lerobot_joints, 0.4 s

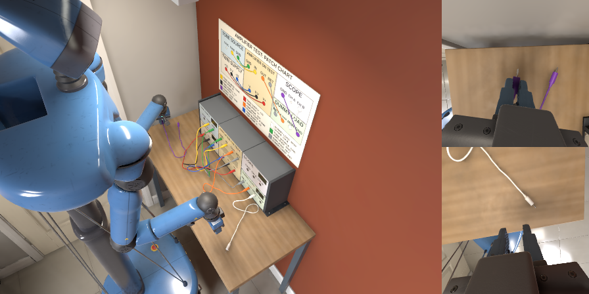R joints 12 -23 132 2 -101 -11, 314 -260 151, 14 0 -99, -1 -100 0, 26. L joints 37 5 92 -13 -82 41, 406 522 84, 8 33 -94, 98 -22 0, 11. Torso joints 827. Base. Camera 21 -781 1318, 35 57 -74, 85 -52 0
{"right_j1.pos": 12.2, "right_j2.pos": -22.6, "right_j3.pos": 131.9, "right_j4.pos": 1.6, "right_j5.pos": -101.3, "right_j6.pos": -11.4, "right_grip.pos": 28, "left_j1.pos": 36.9, "left_j2.pos": 4.8, "left_j3.pos": 92.1, "left_j4.pos": -12.8, "left_j5.pos": -81.7, "left_j6.pos": 40.7, "left_grip.pos": 12, "t1.pos": 827.4, "forward.pos": 0.0, "left.pos": 0.0, "turn_left.pos": 0.0}

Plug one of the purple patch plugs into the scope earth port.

{"right_j1.pos": 12.3, "right_j2.pos": -22.6, "right_j3.pos": 131.9, "right_j4.pos": 1.6, "right_j5.pos": -101.3, "right_j6.pos": -11.4, "right_grip.pos": 28, "left_j1.pos": 37.0, "left_j2.pos": -0.9, "left_j3.pos": 107.4, "left_j4.pos": -3.9, "left_j5.pos": -91.9, "left_j6.pos": 14.6, "left_grip.pos": 0, "t1.pos": 827.4, "forward.pos": 0.1, "left.pos": 0.0, "turn_left.pos": 0.0}
